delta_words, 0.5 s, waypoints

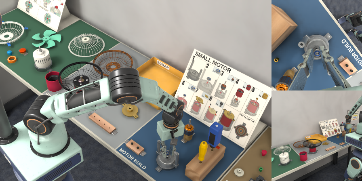R 122 1343 1003, -2 100 -1, -94 -2 -35, 20. Base. Camera 1418, -1 70 72, 100 1 0

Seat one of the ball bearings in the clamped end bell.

R right 2 down 21 near 2 cw 1 close 19 B500500500
